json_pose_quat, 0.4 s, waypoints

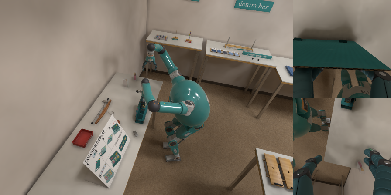R 361 -248 311, -1 0 -100, 100 -5 -1, 105, tips 0 -59 147, 12 63 147, -12 63 147. L 425 14 102, 0 1 -100, -31 -95 -1, 61, tips 0 40 146, 12 -38 147, -12 -38 147. Base. Camera 581 1285 1307, -10 -74 -67, -99 9 6
{"right": {"position": [0.361, -0.248, 0.311], "rotation": [0.003, -0.724, -0.689, 0.004], "gripper": 0.105, "thumb": [0.000, -0.059, 0.147], "index": [0.012, 0.063, 0.147], "middle": [-0.012, 0.063, 0.147]}, "left": {"position": [0.425, 0.014, 0.102], "rotation": [0.005, -0.988, 0.156, 0.002], "gripper": 0.061, "thumb": [0.000, 0.040, 0.146], "index": [0.012, -0.038, 0.147], "middle": [-0.012, -0.038, 0.147]}, "base": [0.000, 0.000, 0.000]}

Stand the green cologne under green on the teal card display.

{"right": {"position": [0.364, -0.250, 0.311], "rotation": [-0.001, -0.724, -0.689, 0.004], "gripper": 0.126, "thumb": [0.000, -0.072, 0.146], "index": [0.012, 0.071, 0.146], "middle": [-0.012, 0.071, 0.146]}, "left": {"position": [0.425, 0.014, 0.105], "index": [0.012, -0.039, 0.147], "middle": [-0.012, -0.039, 0.147]}, "base": [0.000, 0.000, -0.001]}
